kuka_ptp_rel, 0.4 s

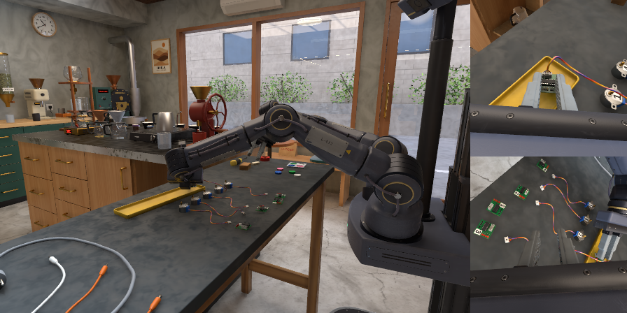R joints 20 70 85 85 125 -62 -70, 501 92 141, 0 76 -65, 78 41 48, 24. L joints -2 65 -45 48 82 80 72, 711 188 38, 35 -78 -53, -91 -41 0, 19. Torso joints 429. Camera 148 1040 349, 40 -89 -21, -91 -41 0

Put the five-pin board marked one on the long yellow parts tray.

L: PTP_REL {A1 0.88, A2 1.11, A3 0.28, A4 -2.60, A5 -0.02, A6 0.09, A7 1.27}
L: GRIP(11.6)
